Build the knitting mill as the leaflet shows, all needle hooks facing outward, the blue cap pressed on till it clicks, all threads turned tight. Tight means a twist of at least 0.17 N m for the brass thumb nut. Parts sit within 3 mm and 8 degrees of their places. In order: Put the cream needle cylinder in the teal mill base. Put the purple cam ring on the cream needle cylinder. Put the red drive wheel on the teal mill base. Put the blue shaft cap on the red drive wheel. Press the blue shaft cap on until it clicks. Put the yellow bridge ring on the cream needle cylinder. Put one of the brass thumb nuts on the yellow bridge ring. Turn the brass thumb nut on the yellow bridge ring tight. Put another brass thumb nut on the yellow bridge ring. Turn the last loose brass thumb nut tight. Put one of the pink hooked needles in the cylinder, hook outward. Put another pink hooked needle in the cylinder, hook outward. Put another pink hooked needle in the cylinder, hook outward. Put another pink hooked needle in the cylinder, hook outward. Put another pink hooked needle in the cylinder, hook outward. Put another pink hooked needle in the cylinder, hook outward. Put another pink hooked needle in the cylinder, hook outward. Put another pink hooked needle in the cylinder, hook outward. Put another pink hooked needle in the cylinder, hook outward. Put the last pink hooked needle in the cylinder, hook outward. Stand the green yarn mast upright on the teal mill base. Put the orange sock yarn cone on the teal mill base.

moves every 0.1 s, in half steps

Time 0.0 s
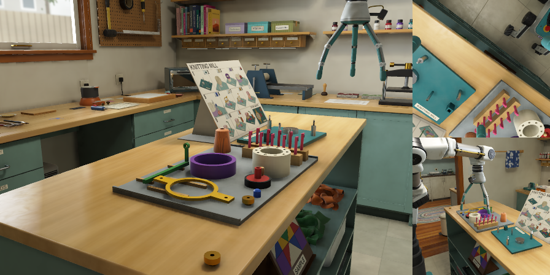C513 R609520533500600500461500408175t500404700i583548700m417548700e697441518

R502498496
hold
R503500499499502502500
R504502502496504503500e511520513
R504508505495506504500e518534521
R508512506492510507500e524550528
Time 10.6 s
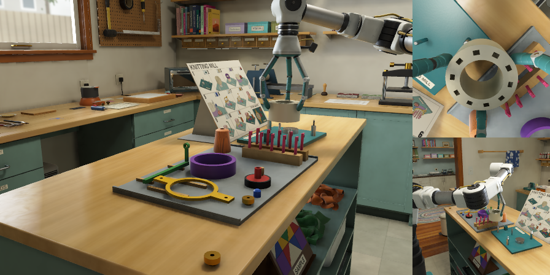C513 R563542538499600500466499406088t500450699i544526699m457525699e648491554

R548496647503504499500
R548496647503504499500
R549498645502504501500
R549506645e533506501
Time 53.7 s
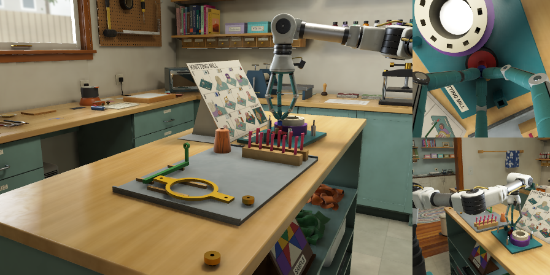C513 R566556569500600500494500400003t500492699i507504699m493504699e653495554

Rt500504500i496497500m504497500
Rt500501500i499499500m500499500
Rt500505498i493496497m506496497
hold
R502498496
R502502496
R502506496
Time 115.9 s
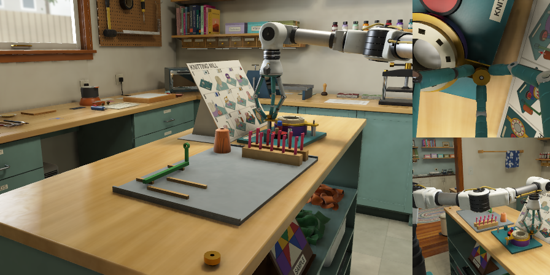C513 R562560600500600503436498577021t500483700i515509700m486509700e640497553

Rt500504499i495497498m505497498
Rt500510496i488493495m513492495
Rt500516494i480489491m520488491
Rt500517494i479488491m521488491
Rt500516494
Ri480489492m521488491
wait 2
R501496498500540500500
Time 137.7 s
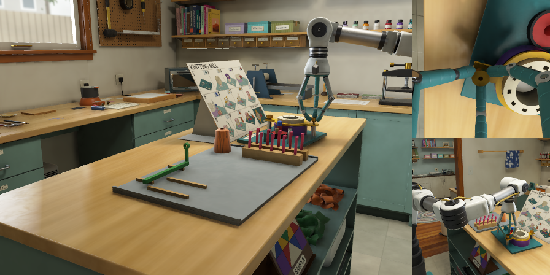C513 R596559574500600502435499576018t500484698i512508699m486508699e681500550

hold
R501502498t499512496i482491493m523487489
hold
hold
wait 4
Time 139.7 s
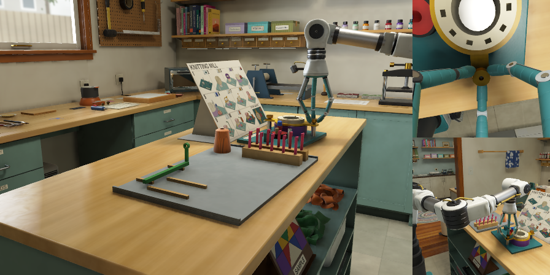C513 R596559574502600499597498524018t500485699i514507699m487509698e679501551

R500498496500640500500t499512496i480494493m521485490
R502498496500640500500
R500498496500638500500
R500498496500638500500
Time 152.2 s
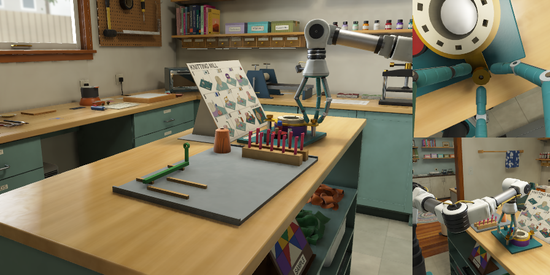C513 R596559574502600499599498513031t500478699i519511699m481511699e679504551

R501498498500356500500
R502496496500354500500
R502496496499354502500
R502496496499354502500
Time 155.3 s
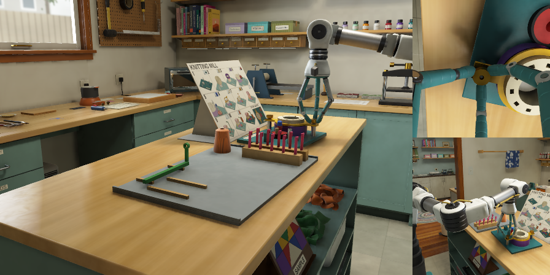C513 R596560574500600501446499584018t500485699i514508699m487508699e681503551

R499496497502644501500
R499496497502646501500
R498496499500646500500e491502504
R498496499500646500500
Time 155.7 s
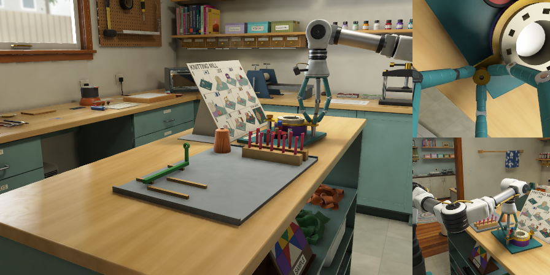C513 R596560574501600501524498597018t500485699i514508699m487508699e680504551

R498496499500646500500
R500496500500646500500
R500496500500648500500
R500496500500648500500
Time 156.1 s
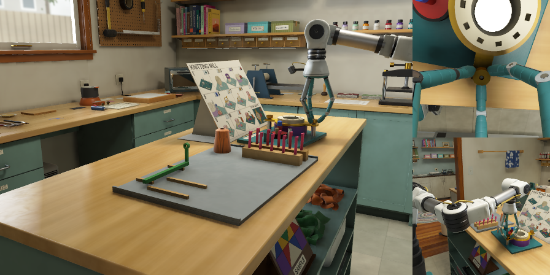C513 R596560574502600499588499548018t500485699i514508699m487508699e679504551

R501496498500648500500
R501496498501646498500
R503496499501646498500
R503496499501646498500
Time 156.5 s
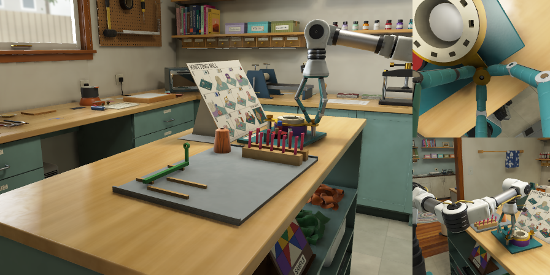C513 R596560574501600498598498478018t500485699i514508699m487508699e679504551

R503496499502646501500
R504496497502646501500
R504496497500646500500
R504496497500646500500
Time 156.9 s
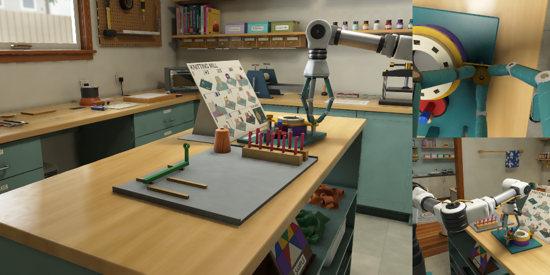C513 R596560574500600498541499409018t500485699i514508699m487508699e680503551

R502496496500646500500
R502496496500646500500
R502496496500646500500
R502496496500646500500
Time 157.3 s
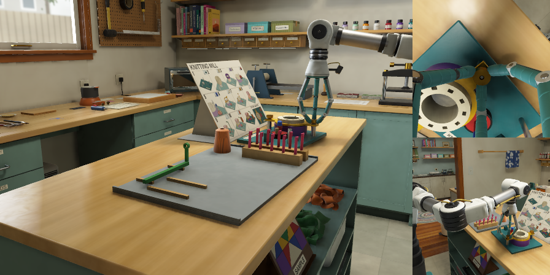C513 R596560574498600499461498408018t500485699i514508699m487508699e682502550

R502496496500646500500
R502496496500646500500
R500496496500646500500
R500496496500638500500
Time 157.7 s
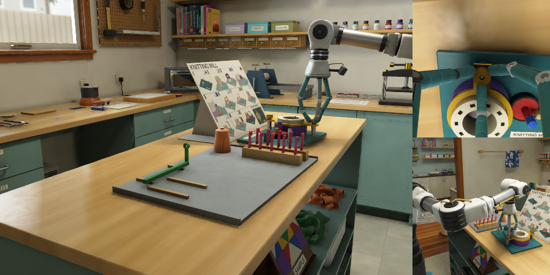C513 R596560575498600500406498466018t500485699i514508699m487508699e682502550

R500496496500600500500t500515495i478488490m519490492
R500496496500556500500
hold
hold
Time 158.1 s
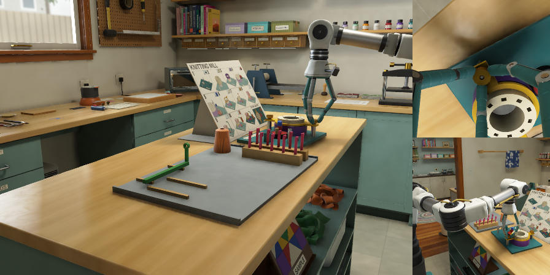C513 R596560575499600501400499509018t500485699i514508699m487508699e682502550

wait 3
Rt500511497i484491494m514492495
R500494496t500504499i494497498m505497498
Rt500499500i501500500m500501500
Rt500499500i501501500m499501500
Rt500499500i502501500m499501500
Rt500498500i502501500m498501500
Rt500497500i502501500m498501500
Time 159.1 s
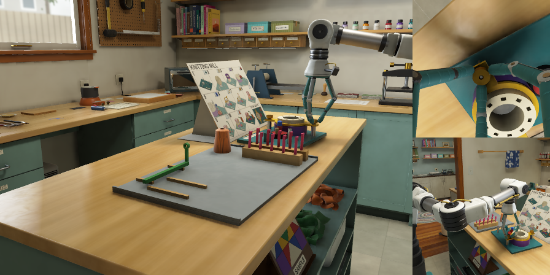C513 R596560574499600501400499509024t500482699i516509699m484510699e682502550

hold
Ri501501500
Rt500499500i501501500m499501500
R501498498500494500500i501501500m498501500
R501498498500456500500t500499500
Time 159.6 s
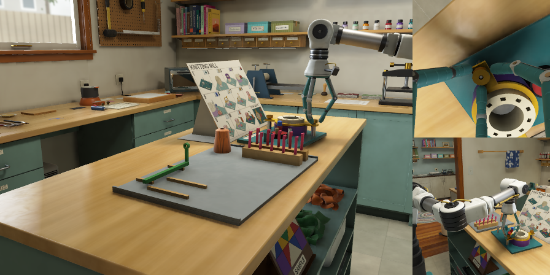C513 R596560574499600501400499507030t500479699i518511699m482511699e682502550

R501496498500410500500
R500496496500374500500
R502496496500360500500
R501498498500356500500
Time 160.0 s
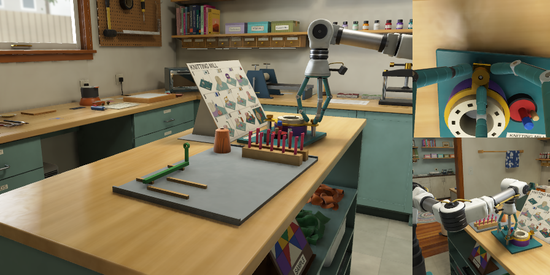C513 R596560574498600500417499444031t500478699i519511699m481511699e682502550

R501498498500356500500
R501496498500354500500
R499496497500354500500
R501496498499354502500
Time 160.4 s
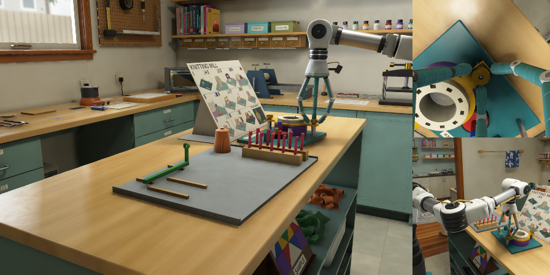C513 R596560574499600498484498401031t500478699i519511699m481511699e681503550

R499496497499354502500
R501496498499354502500e496498503
R499496497502354501500
R499496497502354501500
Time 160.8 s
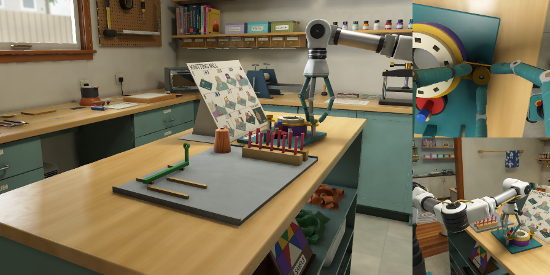C513 R596559574500600498562498421031t500478699i519511699m481511699e680503551

R500498496502354501500
R500498496500354500500
R502498496500354500500
R502496496500354500500
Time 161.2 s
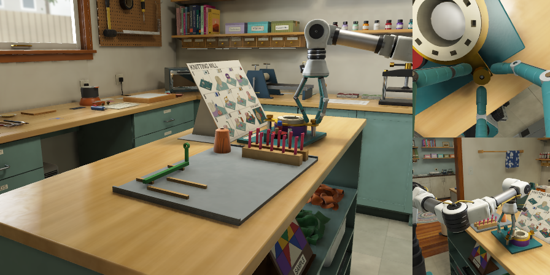C513 R596560574502600499600498492031t500478699i519511699m481511699e679504551

R502498496500354500500
R502496496500354500500
R500498496500354500500
R500496496500356500500
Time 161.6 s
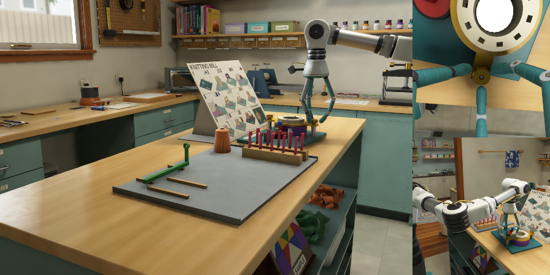C513 R596560574502600500574498568031t500478699i519511699m481511699e679504551

R500496496500356500500
R501496498500354500500
R501496498499354502500
R501496498499354502500
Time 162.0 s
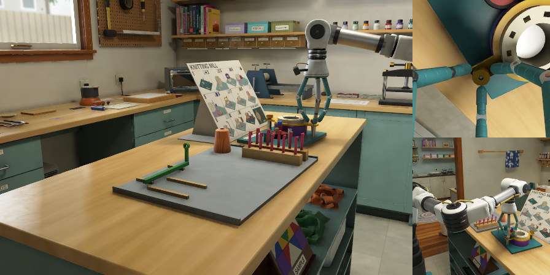C513 R596560574501600502501498600031t500478699i519511699m481511699e679504551

R502496496500354500500
R502498496500354500500
R502498496500362500500
R501498498500400500500
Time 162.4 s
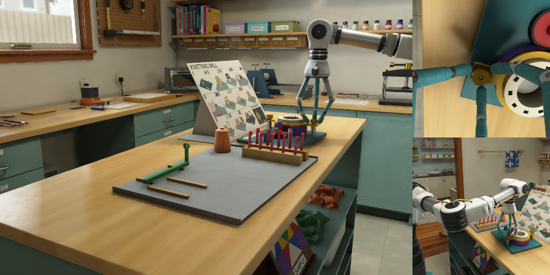C513 R596560574500600502429499570031t500478699i519511699m481511699e681503550

R502496496500444500500
hold
Rt500502500i498499500m502499500
Rt500505500i496498500m504497500
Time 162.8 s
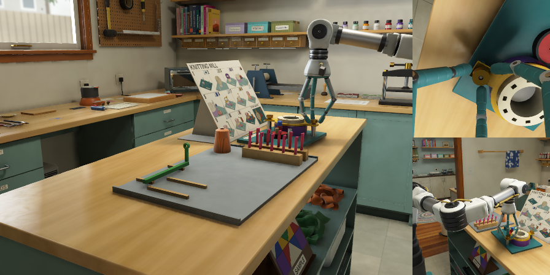C513 R596560574499600502419499558028t500479699i518510699m482511699e681502550

hold
Rt500505500i496497500m504498500
Rt500505500i496497500m504498500
Rt500501500i499499500m501500500
Rt500506498i492495497m508495497
Rt500512495i484491493m516490493
Rt500517494i479488491m521487491
Rt500516494
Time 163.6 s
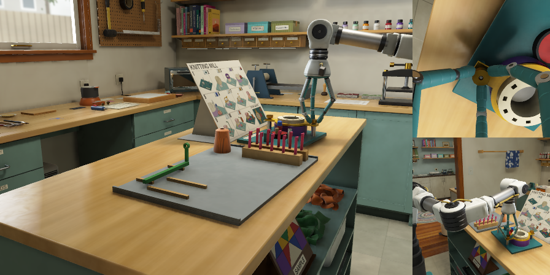C513 R596560574499600501419499558018t500485699i513508699m487509699e681502550

R501496498i481488492
Rm519487492
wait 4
R501494498
hold
hold
R501494498500546500500
R501494498500592500500
R499496497500630500500
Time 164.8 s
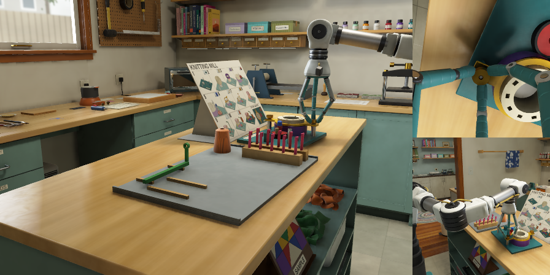C513 R596560574500600501432499573018t500485699i513507699m487509699e681503550

R499496497502642501500m517486492
R499494497503644499500
R499494497500646500500
R499496497500646500500
